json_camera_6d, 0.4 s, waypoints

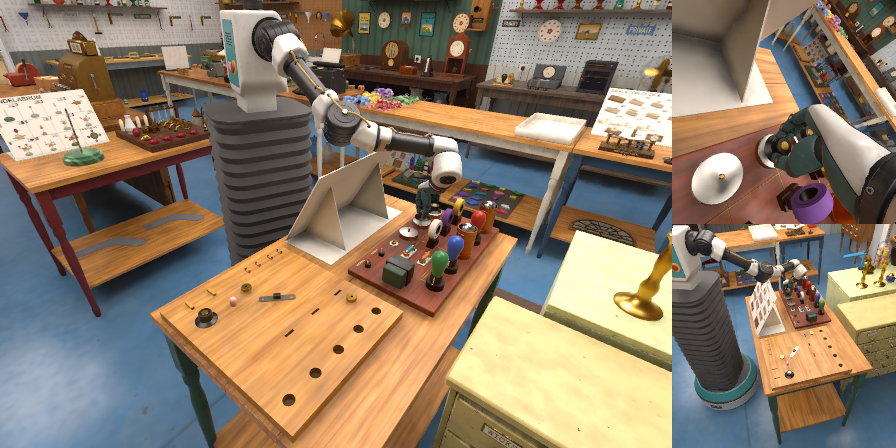R 287 -38 1136, -1 86 52, -2 -52 86, 23, tips 16 28 124, 24 65 125, 7 67 125, -10 43 56, -22 42 51. Base. Camera 597, 1 -86 -51
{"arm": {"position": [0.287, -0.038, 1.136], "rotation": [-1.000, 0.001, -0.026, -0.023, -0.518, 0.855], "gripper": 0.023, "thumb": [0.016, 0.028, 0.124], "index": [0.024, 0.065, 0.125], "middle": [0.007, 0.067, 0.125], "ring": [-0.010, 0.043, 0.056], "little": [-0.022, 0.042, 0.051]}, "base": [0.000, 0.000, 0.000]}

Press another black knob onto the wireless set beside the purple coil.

{"arm": {"position": [0.288, -0.032, 1.140], "rotation": [-1.000, 0.002, -0.026, -0.023, -0.517, 0.856], "gripper": 0.008, "thumb": [0.017, 0.042, 0.120], "index": [0.023, 0.058, 0.123], "middle": [0.006, 0.061, 0.123], "ring": [-0.010, 0.043, 0.056], "little": [-0.021, 0.041, 0.051]}, "base": [0.000, 0.000, 0.001]}
